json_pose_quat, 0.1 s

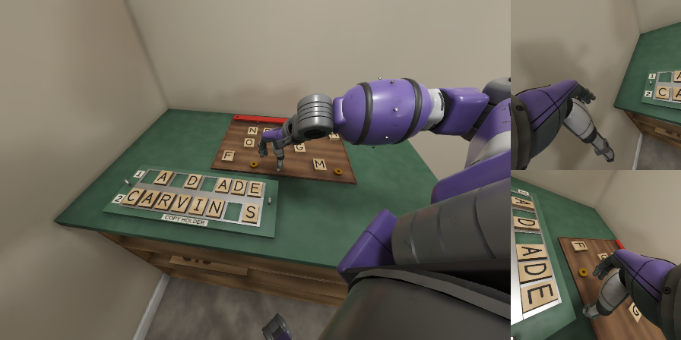R 418 -340 76, 0 1 -100, 99 -15 0, 62, tips 15 8 124, 24 85 126, 7 85 126, -10 40 66. L 525 251 245, 0 0 -100, -100 0 0, 96, tips 15 12 123, 21 -106 124, 4 -106 125, -13 -107 122. Base. Head -40 47. Camera 152 -51 448, 52 -44 -73, -64 -76 0
{"right": {"position": [0.418, -0.340, 0.076], "rotation": [0.001, -0.758, -0.652, -0.004], "gripper": 0.062, "thumb": [0.015, 0.008, 0.124], "index": [0.024, 0.085, 0.126], "middle": [0.007, 0.085, 0.126], "ring": [-0.010, 0.040, 0.066]}, "left": {"position": [0.525, 0.251, 0.245], "rotation": [0.002, 0.707, -0.707, -0.002], "gripper": 0.096, "thumb": [0.015, 0.012, 0.123], "index": [0.021, -0.106, 0.124], "middle": [0.004, -0.106, 0.125], "ring": [-0.013, -0.107, 0.122]}, "base": [0.000, 0.000, 0.000], "head": [-0.701, 0.822]}

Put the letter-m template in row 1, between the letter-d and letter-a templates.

{"right": {"position": [0.395, -0.382, 0.077], "rotation": [0.000, -0.810, -0.586, -0.002], "index": [0.024, 0.084, 0.126]}, "left": {"position": [0.525, 0.251, 0.247], "rotation": [0.001, 0.707, -0.707, -0.001]}}
